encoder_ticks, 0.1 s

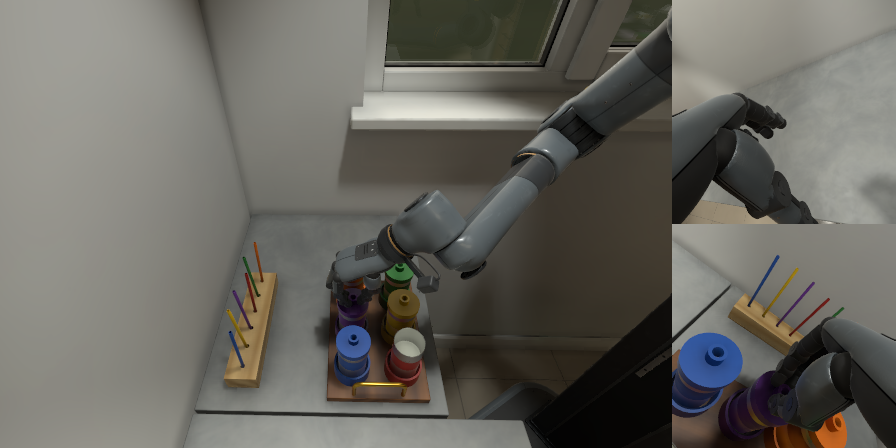R joints -16 31 -14 106 -8 -60 62, 454 -389 149, 1 -2 -100, 82 -58 2, 10, tips 16 33 123, 24 56 124, 6 62 124, -14 43 56. L joints -6 11 -40 130 -18 -89 36, 429 85 303, 0 0 -100, -100 0 0, 96, tips 17 13 122, 29 -106 123, 6 -107 125, -18 -107 121. Torso joints 886. Base. Camera 661 -81 686, -35 -64 -69, -87 49 -1
1864,2405,1891,3252,1961,1365,2750,10,16,33,123,24,56,124,6,62,124,-14,43,56,1978,2175,1590,3526,1839,1037,2460,96,17,13,122,29,-106,123,6,-107,125,-18,-107,121,886,0,0,2048

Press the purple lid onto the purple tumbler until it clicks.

1859,2408,1896,3268,1966,1354,2746,14,16,30,123,24,59,124,6,65,124,-13,43,56,1977,2175,1590,3526,1838,1037,2460,96,17,13,122,29,-106,123,6,-107,125,-18,-107,121,886,0,0,2048
